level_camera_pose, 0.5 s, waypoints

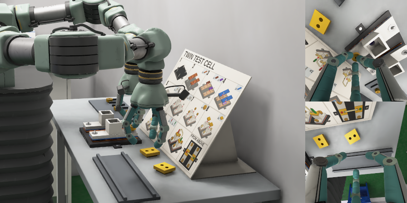R 5 436 1224, 0 100 1, -32 1 -95, 55, tips 0 -35 146, 31 17 147, -31 18 147. L -44 469 1478, -1 100 0, -99 -1 -14, 15, tips 0 9 146, 18 -6 150, -15 -11 150. Base. Camera 535, 1 27 96, 100 -4 0
R501609556500600501468501405055t500500500i500500500m500500500 L489617619499600500401499486015t500500500i500500500m500500500 B500500500

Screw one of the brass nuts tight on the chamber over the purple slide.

L489617619500600500482500402006t500501500i492501497m505506496
